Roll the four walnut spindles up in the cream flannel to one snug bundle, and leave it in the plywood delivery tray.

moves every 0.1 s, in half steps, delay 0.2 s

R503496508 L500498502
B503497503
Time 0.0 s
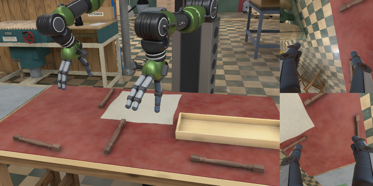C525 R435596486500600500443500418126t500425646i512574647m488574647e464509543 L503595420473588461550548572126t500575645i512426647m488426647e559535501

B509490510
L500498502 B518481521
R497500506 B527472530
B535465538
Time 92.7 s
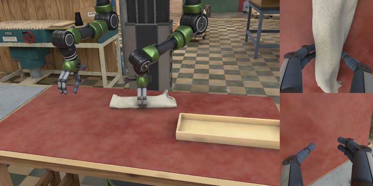C525 R415621520485594468459465416059t500461646i512538646m488537647e455557600 L499642524500600497509503600056t500540645i512467647m488468647e563558558

L500476502
L500478502
L500484500
hold
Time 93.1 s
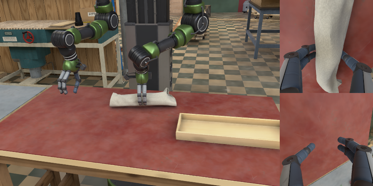C525 R415621520485594468459465416059t500461646i512538646m488537647e455557600 L499638524500600496509504600055t500540645i512467647m488468647e564558559

hold
hold
L502486502
L502474500498500500500
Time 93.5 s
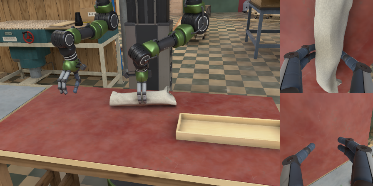C525 R415621520485594468459465416059t500461646i512538646m488537647e455557600 L499636524500600496509504600055t500539645i512467647m488468647e564558559

L509454498490500500500
L518440489482500501500
L544442470477502502500
L570456450479504502500
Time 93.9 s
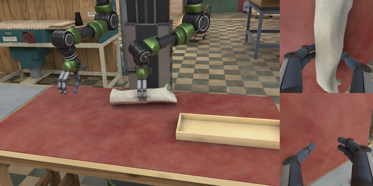C525 R415621520485594468459465416059t500461646i512538646m488537647e455557600 L500631523500600493509507599055t500539645i512467647m488468647e566558560

L590474433479504502500
L597486426482504501500
L600494423482506501500
L602498423484506501500
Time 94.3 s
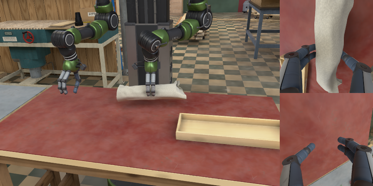C525 R415621520485594468459465416059t500461646i512538646m488537647e455557600 L511624514498598481510519598055t500539645i512467647m488468647e570555568

L602500421486506499500
L602500421488504500500
L602500421490504498500
L602500421492506499500
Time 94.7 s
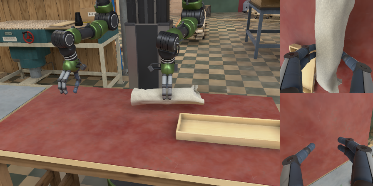C525 R415621520485594468459465416059t500461646i512538646m488537647e455557600 L528624501496596473513528595055t500539645i512467647m488468647e565554577

L602500419494506499500
L602500419496506499500
L603498417
L602500419498504498500
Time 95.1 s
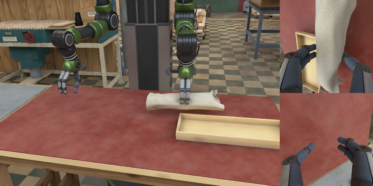C525 R415621520485594468459465416059t500461646i512538646m488537647e455557600 L545624487494595469516532593055t500539645i512467647m488468647e554556575

L602502419500506498500
L602504419503506496500
L600508419507506497500
L598510422509504496500
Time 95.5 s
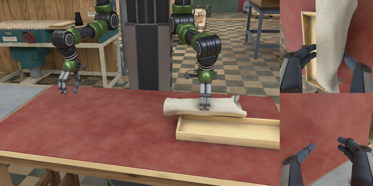C525 R415621520485594468459465416059t500461646i512538646m488537647e455557600 L562624473493595469519532593055t500539645i512467647m488468647e549559562

L583510434511504496500
L569510446511504496500
L548506462509504498500
L531502475507504497500
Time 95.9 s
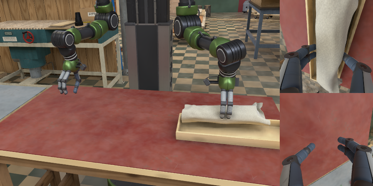C525 R415621520485594468459465416059t500461646i512538646m488537647e455557600 L578626461494596474522527594055t500539645i512467647m488468647e552559543

L516500489
L507498497502500498500
hold
hold
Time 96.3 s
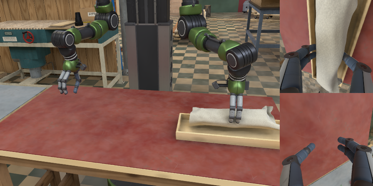C525 R415621520485594468459465416059t500461646i512538646m488537647e455557600 L583627456494597478524523594055t500539645i512467647m488468647e556558534

hold
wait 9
L494506501504500499500
L488518500509500498500
L486534499513500496500
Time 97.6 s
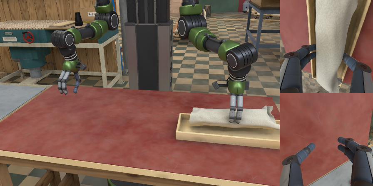C525 R415621520485594468459465416059t500461646i512538646m488537647e455557600 L583627456495597478524522594054t500539645i512467647m488468647e556558534

L488544498515500497500
L492552499517498495500
L496550499517498495500
L498540502515498497500
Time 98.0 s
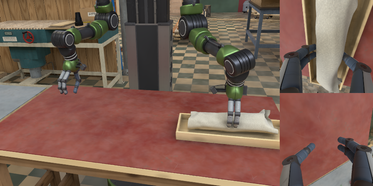C525 R415621520485594468459465416059t500461646i512538646m488537647e455557600 L581633456496599485524516596054t500539645i512467647m488468647e556557529

L500526502515500497500
L500514502
hold
hold
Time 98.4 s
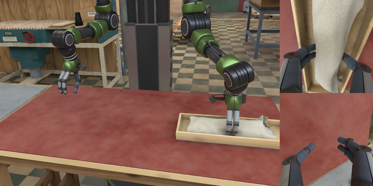C525 R415621520485594468459465416059t500461646i512538646m488537647e455556600 L581639456499600494524506597054t500539645i512467647m488467647e558555521

hold
hold
hold
Lt500487499i500511498m500511498
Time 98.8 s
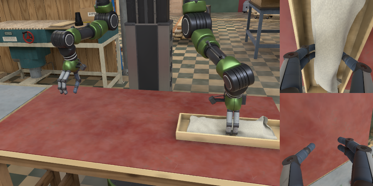C525 R415622520485594468459465416059t500461646i512538646m488537647e455557600 L581640456500600497524503597054t500538645i512466647m488467647e558554519

L499506504t500494500i500504499m500503499
Lt500502501i500495500m500495500
L499504506i500495500m500494500
L501498506t500509501i500488500m500488500
L501494506t500509500i500491500m500491500
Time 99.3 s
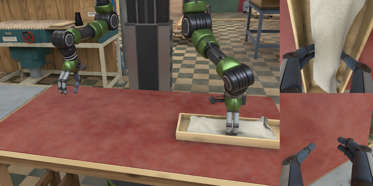C525 R415621520485594468459465416059t500461646i512538646m488537647e455557600 L581640456500600497524503597058t500539645i512464647m488464647e558554519

L501492508t500506500
L501492508494500501500t500501500i500499500m500499500
L501484506485500503500
L501472506477500506500
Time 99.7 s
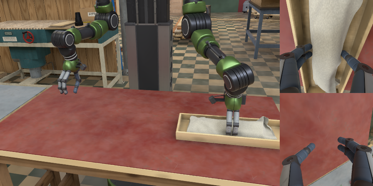C525 R415621520485594468459465416059t500461646i512538646m488537647e455557600 L581640457499600496524504597075t500547646i512455647m488455647e558555521

L501454508474500507500
L502436513472500507500
L507420530472500507500
L511414551473500505500
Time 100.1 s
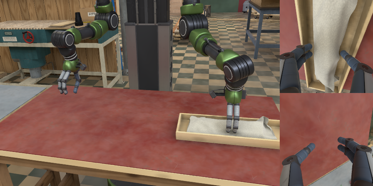C525 R415621520485594469459465416059t500461646i512538646m488537647e455557600 L581634457496599484524516596074t500547646i512455647m488455647e556557529

L516422576477500506500
L521436595483500503500t500504500i500495500m500495500
L525454608489500502500t500508500i500492500m500492500
L526464613t500507500
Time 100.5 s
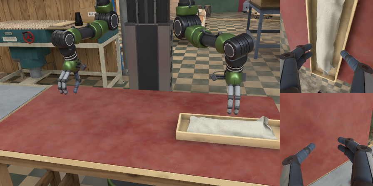C525 R415621520485594468459465416059t500461646i512538646m488537647e455557600 L583621466493595469523532592074t500547646i512455647m488455647e552559545

L524472602500500500500
L521478587
L514484566
L509490548502500498500
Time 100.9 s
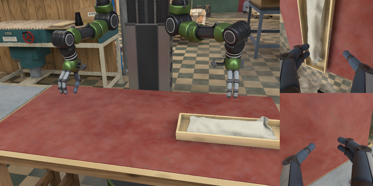C525 R415621520485594468459465416059t500461646i512538646m488537647e455557600 L588615483492594466522535591089t500554646i512448647m488448647e545559559

L505494527
L503498515
hold
hold
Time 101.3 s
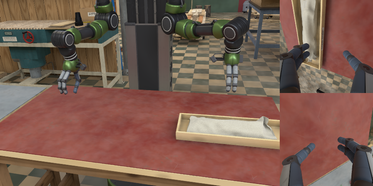C525 R415621520485594468459465416059t500461646i512538646m488537647e455557600 L589613491492594467523534591089t500554646i512448647m488448647e540558564

hold
hold
hold
hold
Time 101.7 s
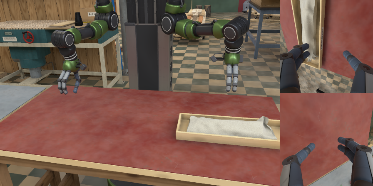C525 R415621520485594468459465416059t500461646i512538646m488537647e455557600 L589613491492594467523533591089t500554646i512448647m488448647e540558564

hold
hold
hold
hold
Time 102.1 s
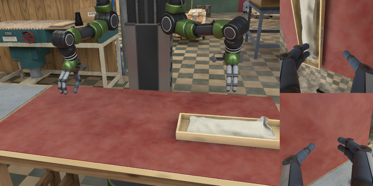C525 R415621520485594468459465416059t500461646i512538646m488537647e455557600 L589613491492594467523533591089t500554646i512448647m488448647e540558564

hold
hold
hold
hold
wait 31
done
